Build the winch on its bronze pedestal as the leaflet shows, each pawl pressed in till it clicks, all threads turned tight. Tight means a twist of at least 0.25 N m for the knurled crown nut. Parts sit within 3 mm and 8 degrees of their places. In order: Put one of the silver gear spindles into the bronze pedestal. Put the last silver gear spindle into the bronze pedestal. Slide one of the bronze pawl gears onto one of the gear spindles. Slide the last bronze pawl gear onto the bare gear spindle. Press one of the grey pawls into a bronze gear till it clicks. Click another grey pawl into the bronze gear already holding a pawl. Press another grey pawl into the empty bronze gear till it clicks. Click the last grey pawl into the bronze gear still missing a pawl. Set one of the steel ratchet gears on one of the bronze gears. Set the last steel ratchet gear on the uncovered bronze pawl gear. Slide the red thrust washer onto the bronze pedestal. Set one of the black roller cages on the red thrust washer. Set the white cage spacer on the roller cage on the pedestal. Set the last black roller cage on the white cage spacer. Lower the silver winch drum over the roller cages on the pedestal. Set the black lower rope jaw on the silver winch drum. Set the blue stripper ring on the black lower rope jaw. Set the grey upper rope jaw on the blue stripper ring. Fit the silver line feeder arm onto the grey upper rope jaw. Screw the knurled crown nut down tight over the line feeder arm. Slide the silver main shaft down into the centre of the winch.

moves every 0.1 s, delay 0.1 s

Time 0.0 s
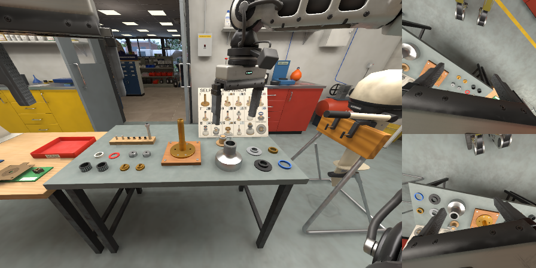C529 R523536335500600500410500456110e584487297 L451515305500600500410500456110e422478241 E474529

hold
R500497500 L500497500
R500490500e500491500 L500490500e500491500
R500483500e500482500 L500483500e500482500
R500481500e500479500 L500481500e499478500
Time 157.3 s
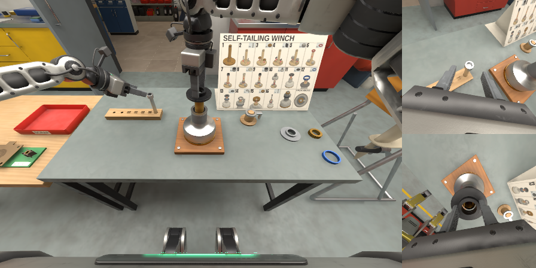C550 R498563346500600500534500594046e557508305 L438579372548567557576500435058e383531275 E500550

R500513500
R500519500
R500526500e501510503
R500527500e499509503
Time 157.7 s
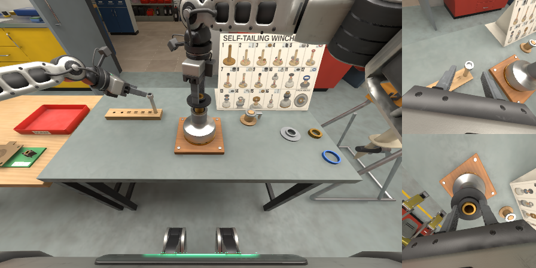C550 R498572346500600500534500594046e558512306 L438579372548567557576500435058e383531275 E500550

R500519500
R499511500
R500506500
R500503500
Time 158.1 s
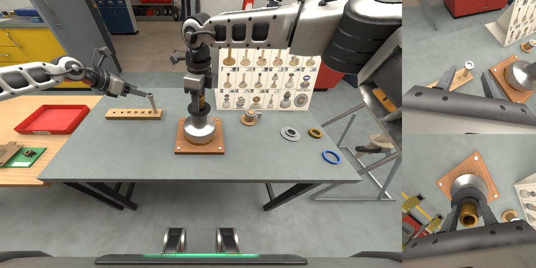C550 R498578346500600500534500594046e558514306 L438579372548567557576500435058e383531275 E500550

R500502500
hold
hold
R500502500500500500526
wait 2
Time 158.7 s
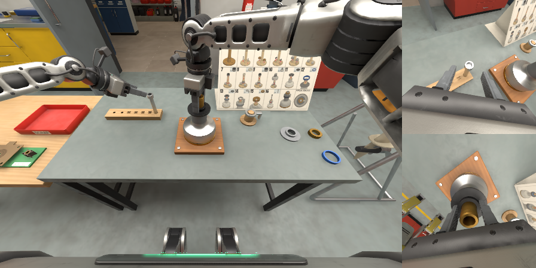C550 R498578346499600500534500594048e558514307 L438579372548567557576500435058e383531275 E500550

hold
R500494500
R500482500
R500469500
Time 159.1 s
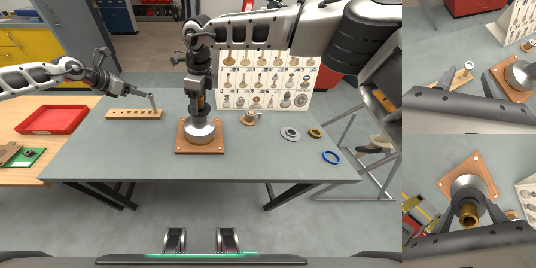C550 R498578346499600500534500594072e558514306 L438579372548567557576500435058e383531275 E500550

R503460499
R509464498
R519478496
R531494494
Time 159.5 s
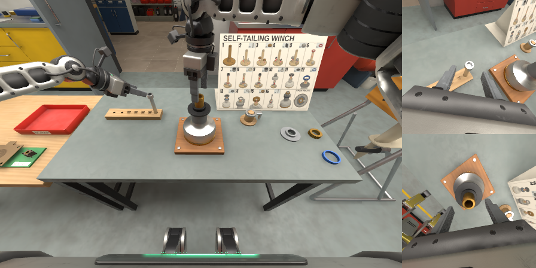C550 R499563345499600501534500594072e560507305 L438579372548567557576500435058e383531275 E500550

R542507491
R549515490
R551517489
R551517489e544505484
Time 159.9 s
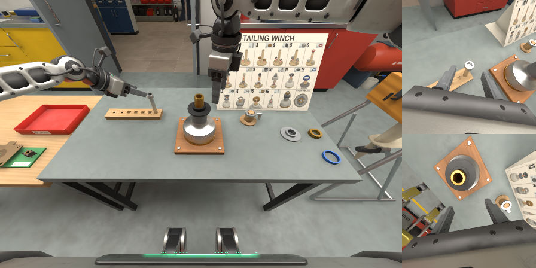C550 R516564342499600501534500594072e577507301 L438579372548567557576500435058e383531275 E500550

R550517489e541505481
R550517489
R551517489
R551516489499500499500
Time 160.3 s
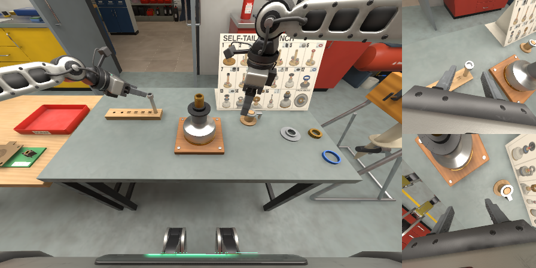C550 R539571337499600501534500594072e596510293 L438579372548567557576500435058e383531275 E500550

R551516489
R550517489
R550517489
R551517489e525510469
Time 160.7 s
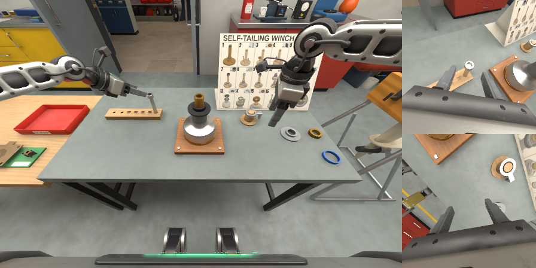C550 R561579332500600500534500594072e611515281 L438579372548567557576500435058e383531275 E500550

R551516489e522510469
R550516490e519511470
R550517489
R551517489
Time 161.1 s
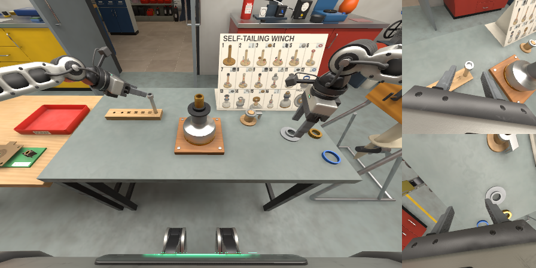C550 R583586328500600500534500594072e622521267 L438579372548567557576500435058e383531275 E500550

R551516489
R551516489
R550517490
R548518490
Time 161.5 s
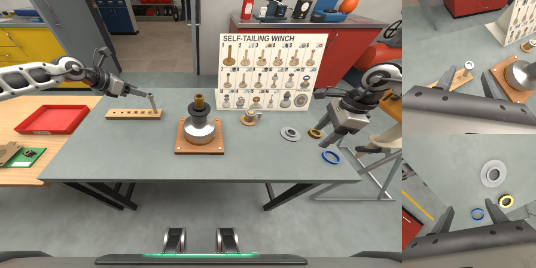C550 R606593323500600500534500594072e627526255 L438579372548567557576500435058e383531275 E500550

R545520490
R536522492
R522523495
R511520498
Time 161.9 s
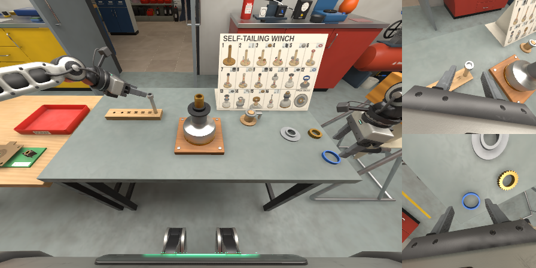C550 R625602319500600500534500594072e628529249 L438579372548567557576500435058e383531275 E500550

R504514500
R501508500
R500504500
hold
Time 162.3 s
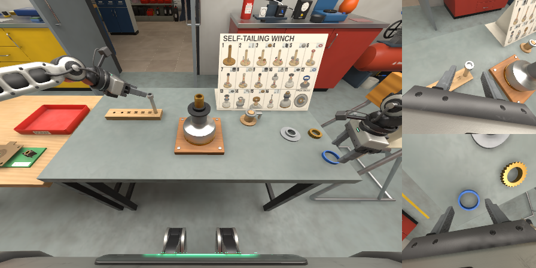C550 R628609318500600500534500594072e628530250 L438579372548567557576500435058e383531275 E500550

hold
hold
R499510500
R499518500
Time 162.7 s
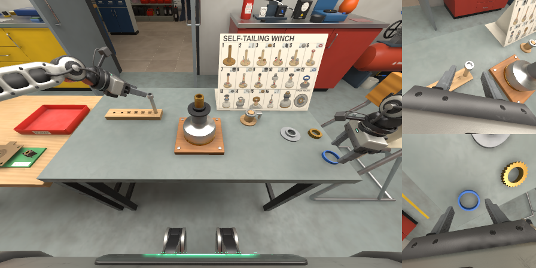C550 R628610318500600500534500594072e628530250 L438579372548567557576500435058e383531275 E500550

R500519500e499500507
R500514500e499500506
R500508501e500499504
R500505500
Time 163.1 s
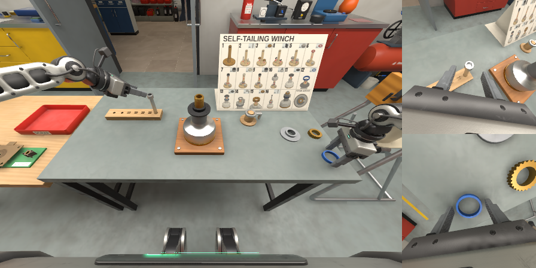C550 R628617318500600500534500594072e628531253 L438579372548567557576500435058e383531275 E500550

hold
hold
hold
R500500500500500500460
R500500500500500500460
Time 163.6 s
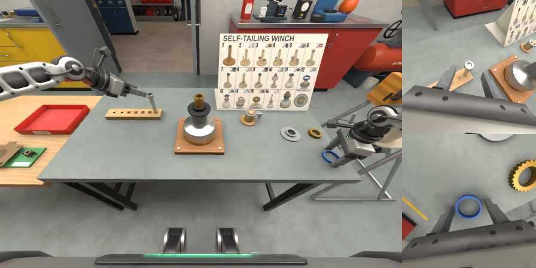C550 R628618318500600500534500594072e627530254 L438579372548567557576500435058e383531275 E500550

R500500500500500500460
R500500500500500500490
R500494500500500500490
R499482500500500500490
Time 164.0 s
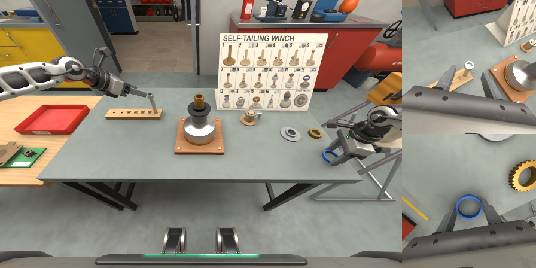C550 R628618318500600500534500594057e627530253 L438579372548567557576500435058e383531275 E500550

R493472502
R482467504
R470468506
R460473508
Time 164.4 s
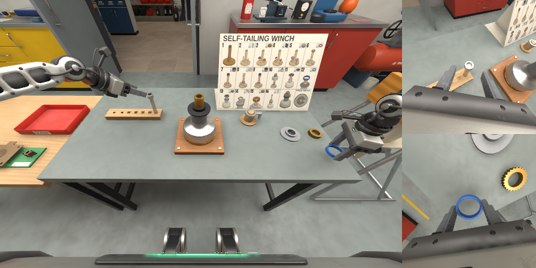C550 R624607319500600500534500594057e628529251 L438579372548567557576500435058e383531275 E500550

R454477510
R452479511
R451479511e492487522
R451479510
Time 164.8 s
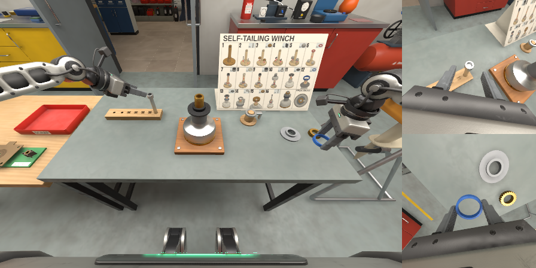C550 R605596323500600500534500594057e627527256 L438579372548567557576500435058e383531275 E500550

R452478510
R452478510
R452478511
R452479511
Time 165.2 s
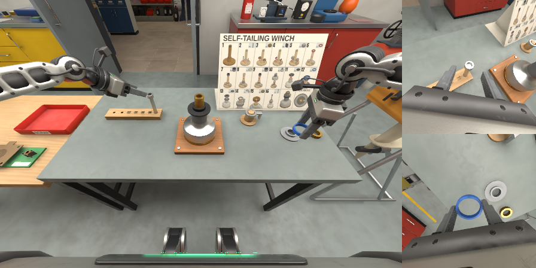C550 R583587328500600500534500594057e621521267 L438579372548567557576500435058e383531275 E500550

R452479511
R452478510e475482528
R452478510
R452478511
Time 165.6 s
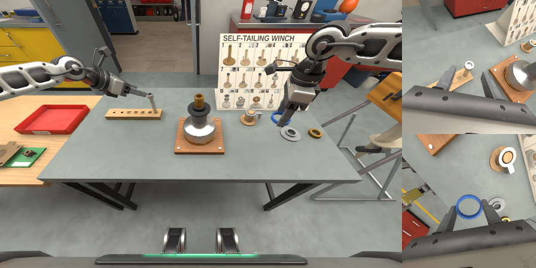C550 R562577332500600500534500594057e612514280 L438579372548567557576500435058e383531275 E500550

R452479511
R451481510
R451483510
R450485511
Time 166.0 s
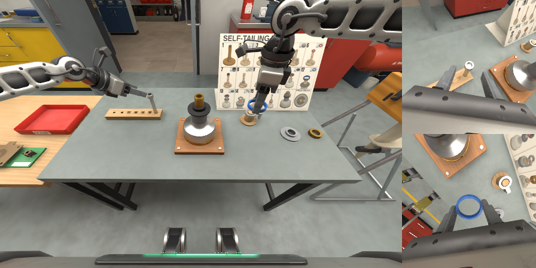C550 R541568337500600500534500594057e597508292 L438579372548567557576500435058e383531275 E500550

R449487512e455490519
R448490511
R449493511
R450496511
